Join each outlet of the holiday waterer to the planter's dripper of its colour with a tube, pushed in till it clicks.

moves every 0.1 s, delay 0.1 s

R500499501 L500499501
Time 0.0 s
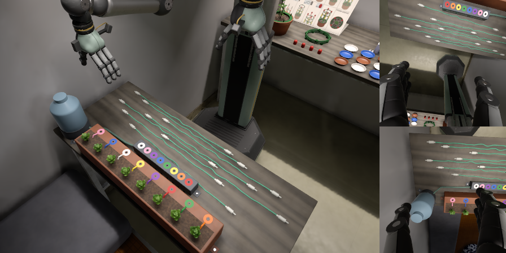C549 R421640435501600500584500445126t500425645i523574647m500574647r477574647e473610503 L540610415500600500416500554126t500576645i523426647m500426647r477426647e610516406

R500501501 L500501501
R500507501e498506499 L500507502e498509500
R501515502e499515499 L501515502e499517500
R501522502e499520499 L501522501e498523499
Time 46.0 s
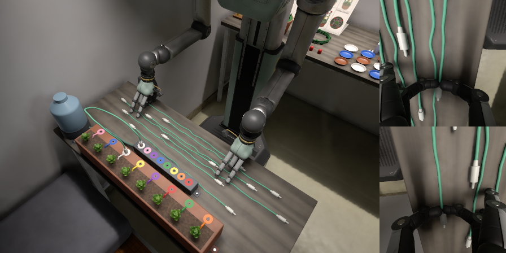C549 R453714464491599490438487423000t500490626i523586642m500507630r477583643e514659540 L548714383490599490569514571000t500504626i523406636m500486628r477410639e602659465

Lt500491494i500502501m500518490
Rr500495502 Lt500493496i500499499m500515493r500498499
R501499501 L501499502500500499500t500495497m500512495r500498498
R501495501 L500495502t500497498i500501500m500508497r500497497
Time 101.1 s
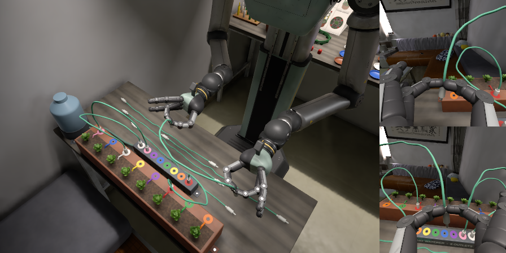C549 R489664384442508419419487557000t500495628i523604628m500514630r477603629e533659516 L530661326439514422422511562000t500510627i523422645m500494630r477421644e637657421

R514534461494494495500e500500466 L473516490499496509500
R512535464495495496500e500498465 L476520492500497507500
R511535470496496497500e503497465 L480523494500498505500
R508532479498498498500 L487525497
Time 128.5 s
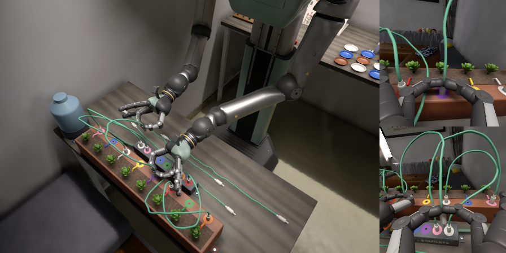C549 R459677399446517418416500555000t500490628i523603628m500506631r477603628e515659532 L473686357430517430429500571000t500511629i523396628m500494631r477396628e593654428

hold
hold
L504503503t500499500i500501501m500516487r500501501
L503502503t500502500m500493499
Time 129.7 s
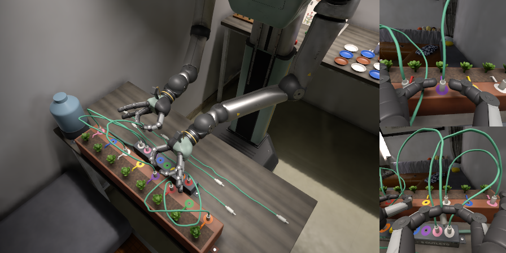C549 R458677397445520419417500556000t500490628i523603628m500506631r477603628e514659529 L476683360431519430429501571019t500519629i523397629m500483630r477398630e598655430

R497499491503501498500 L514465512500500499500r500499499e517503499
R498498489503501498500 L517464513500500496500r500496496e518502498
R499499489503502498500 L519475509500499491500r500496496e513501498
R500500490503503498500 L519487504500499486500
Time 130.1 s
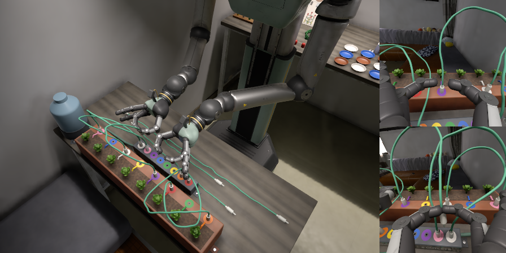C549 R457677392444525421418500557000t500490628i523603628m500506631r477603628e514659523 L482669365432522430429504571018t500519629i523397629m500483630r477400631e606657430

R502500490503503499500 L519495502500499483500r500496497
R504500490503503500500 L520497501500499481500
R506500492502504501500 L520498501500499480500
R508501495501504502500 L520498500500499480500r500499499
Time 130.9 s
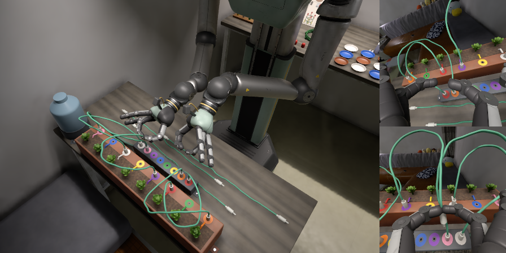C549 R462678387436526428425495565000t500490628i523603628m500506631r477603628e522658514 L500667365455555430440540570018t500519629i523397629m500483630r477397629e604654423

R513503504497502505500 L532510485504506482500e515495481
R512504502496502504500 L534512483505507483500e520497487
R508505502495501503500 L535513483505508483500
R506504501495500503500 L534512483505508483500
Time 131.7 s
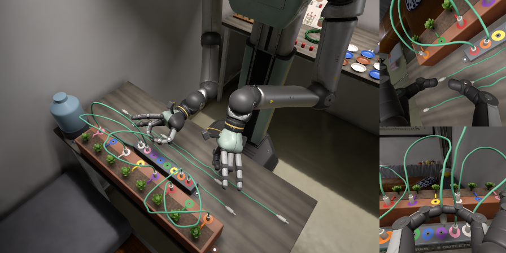C549 R468682388432510427427496568000t500490628i523603628m500506631r477603628e526659513 L529679351478582447482549585018t500519629i523397629m500483630r477397629e617653418

R499507497496498501500 L539515482505510486500
R498507497497498501500 L542516482506512489500
R498507498497499501500 L546518482507514490500
R499506498497499500500 L548518482507516491500
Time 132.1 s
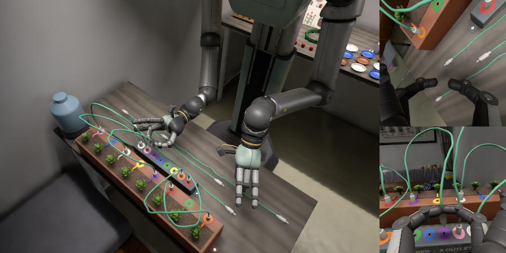C549 R468685386434505425425498566000t500490628i523603628m500506631r477603628e525658512 L544685344486589457503544590018t500519629i523397629m500483630r477397629e617655424

R499505498 L549519482507516492500
R499505499 L549519482507516493500
R500504500 L543518483506516493500
R500503501 L537519486506516493500
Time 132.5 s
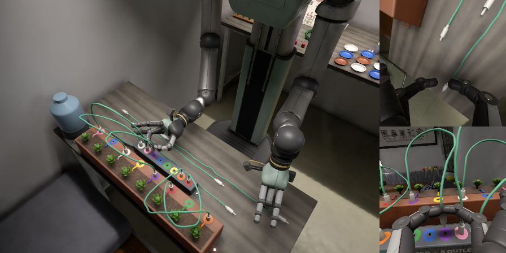C549 R468688385434503425425500566000t500490628i523603628m500506631r477603628e524658510 L564693336488595471530532590018t500519629i523397629m500483630r477397629e608658433

R500502501 L523517492506517495500
R500502502 L510516497505517497500
R500501502 L502511499503513498500
L501507500502509499500
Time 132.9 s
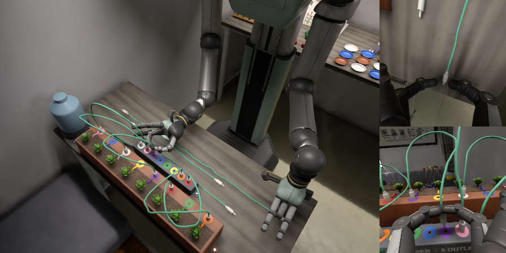C549 R468689385434503425425500566000t500490628i523603628m500506631r477603628e525658509 L575702332489598483554521582018t500519629i523397629m500483630r477397629e603656430

L501502501
hold
L500499502500500500500
hold
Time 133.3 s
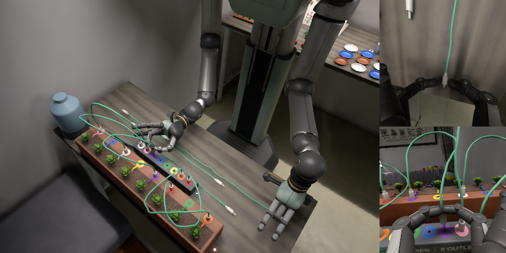C549 R468690385434503425425500566000t500490628i523603628m500506631r477603628e525658509 L575704332488598486560519577018t500519629i523397629m500483630r477397629e602656429

R499500501
hold
R500499501 L499499501
hold
hold
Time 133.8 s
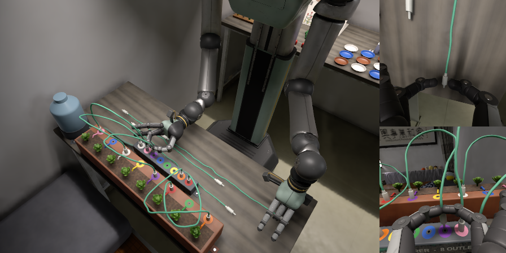C549 R468690385434503425425500566000t500490628i523603628m500506631r477603628e525658509 L575704332488598486561518577018t500519629i523397629m500483630r477397629e602656429

hold
R499503501500501500500
R499507502
R499508501500501499500
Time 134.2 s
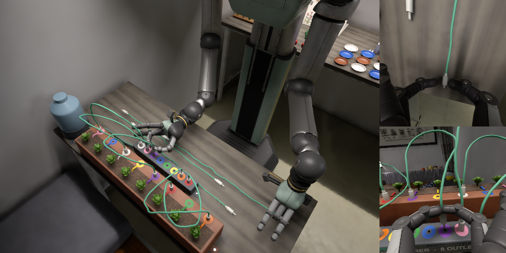C549 R467691385434504425425500566000t500490628i523603628m500506631r477603628e525658508 L575704332488598486561519577018t500519629i523397629m500483630r477397629e602656429

R499507500
R498505499
R497505499
R498505500
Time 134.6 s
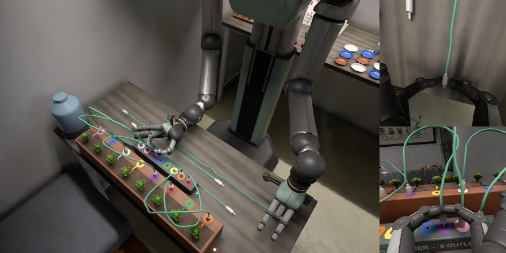C549 R467694384433504426426500567000t500490628i523603628m500506631r477603628e525657506 L575704332488598486560519577018t500519629i523397629m500483630r477397629e602656429

R499504501
R500504504
R501504507 L499499500500500499500
hold
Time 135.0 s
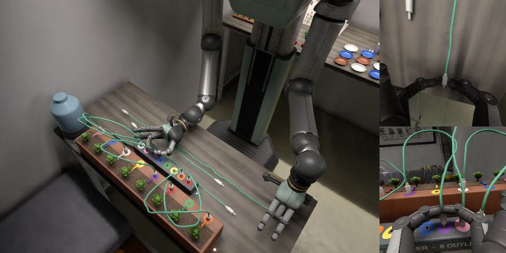C549 R467695385433504426426500567000t500490628i523603628m500506631r477603628e525657506 L575704332488598486560518577018t500519629i523397629m500483630r477397629e602656428

R500504505500500500500
hold
hold
hold
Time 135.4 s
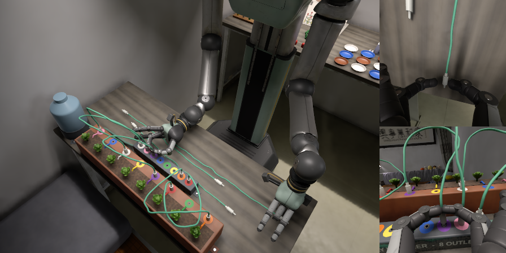C549 R467695385433503426426500567000t500490628i523603628m500505631r477603628e525657506 L575704332489598486561518578018t500519629i523397629m500483630r477397629e602656428

hold
hold
hold
R502509507504500496500e497501505
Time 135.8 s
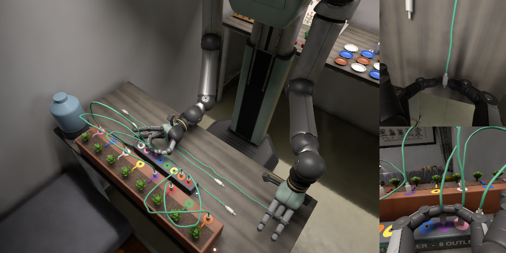C549 R467695385433503426426500567000t500490628i523603628m500505631r477603628e525657506 L575704332489598486561518577018t500519629i523397629m500483630r477397629e602656428

R503515509508500493500
R502519509508500494500
R502523509507500495500
R502521508t500517488
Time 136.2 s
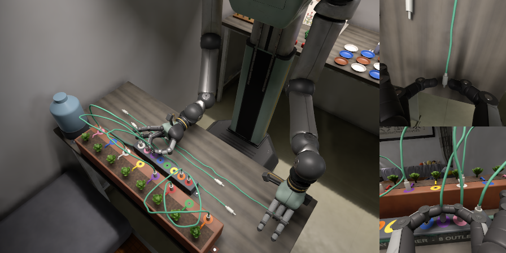C549 R467697386434512426426501567000t500489629i523603628m500505631r477603628e525657508 L575704333489598486561518577018t500519629i523397629m500483630r477397629e602656428

R502520508505500497500
hold
R502518508
R502512507 L499499501
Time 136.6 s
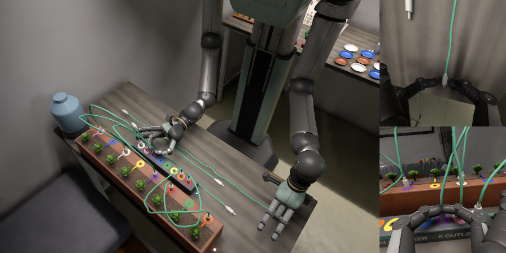C549 R467697386434514426426501567000t500489629i523603628m500505631r477603628e525657508 L575704332489598486561518577018t500519629i523397629m500483630r477397629e602655428

R501506505
R501505505
hold
hold
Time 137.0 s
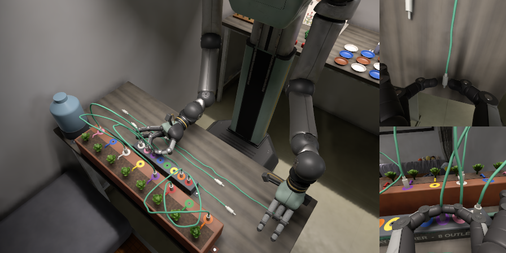C549 R467697386434516427426501567000t500489629i523603628m500505632r477603628e525658509 L575704332489598486561518577018t500519629i523397629m500483630r477397629e602656428

R502504505t500500499i500499501m500500497r500499501
R502503504t500496499m500509498
R502502503t500492500m500515498
Rt500491499m500515498 L500499501
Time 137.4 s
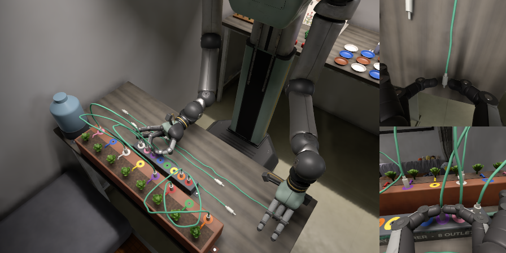C549 R468697386434517427426500567007t500486629i523603629m500511630r477602629e525658509 L575704332489598486561518577018t500519629i523397629m500483630r477397629e602656429

R502501502t500492500m500507501
R502498503m500500501
R504495505t500500501
R507493509t500502500
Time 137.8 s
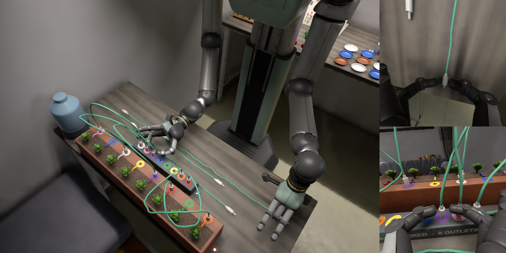C549 R468697387434517427426500567021t500479628i523602629m500518630r477602629e526658510 L575704332489598486561518577018t500519629i523397629m500483630r477397629e602656429

R509490511500499500500
R509485513501499500500
R508483514505497501500t500501500
R507483515509495502500
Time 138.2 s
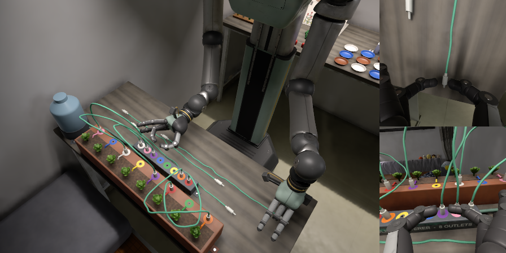C549 R472691392436520426424497565018t500482629i523602629m500517630r477602629e527659519 L575704332489598486561518577018t500519629i523397629m500483630r477397629e602656429

R506483516513493502500e487501525
R505485516515491502500
R505485516516490503500
R505486516517491503500
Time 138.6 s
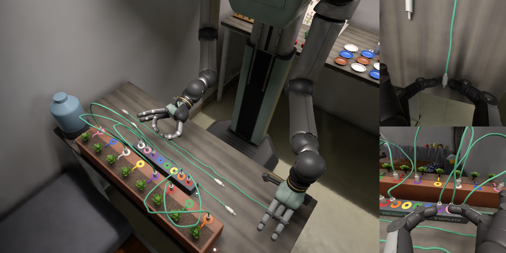C549 R475685399444534424417481553018t500482629i523602629m500517630r477602629e521659529 L575704332489598486561518577018t500519629i523397629m500483630r477397629e602656428

R505486516517491503500
R504487515516491503500
R504492515516490503500
R505496515516489504500
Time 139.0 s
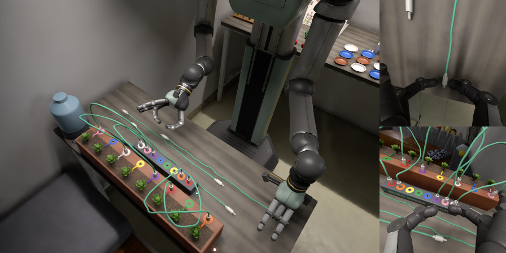C549 R477681404451548427413468537018t500482629i523602629m500517630r477602629e517658534 L575704332489598486561518577018t500519629i523397629m500483630r477397629e602656428

R505501514516489504500
R505505514516490504500
R506506514516489504500e482497503
R506507515516489504500
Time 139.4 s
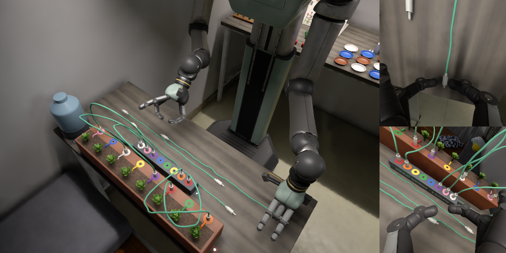C549 R480682411460564434411455510018t500482629i523602629m500517630r477602629e509657537 L575704332489598486561518577018t500519629i523397629m500483630r477397629e602656428

R505507515515489504500
R506507515515489504500
R508508514515489504500
R509510514515489503500
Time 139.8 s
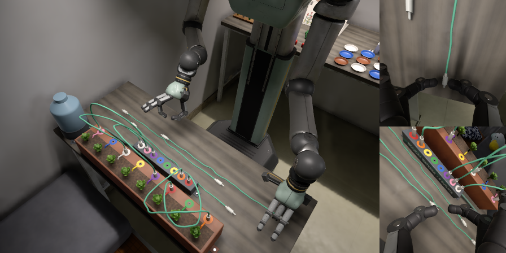C549 R482686418466575444415450484018t500482629i523602629m500517630r477602629e502655538 L575704332489598486561518577018t500519629i523397629m500483630r477397629e602656428

R511513514515488501500
R513516515515488500500
R516518516516488499500
R515517515515488499500
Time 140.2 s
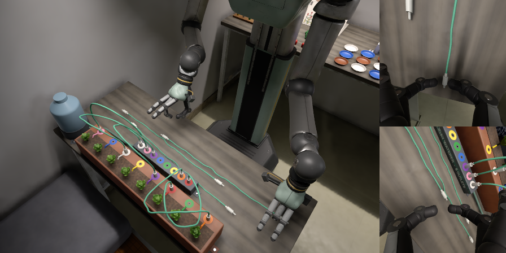C549 R488693424474587457421456458018t500482629i523602629m500517630r477602629e504656538 L575704333489598486561518577018t500519629i523397629m500483630r477397629e602656429

R515517514515488499500
R514518514515488498500
R511518511515488497500
R508517507515489496500
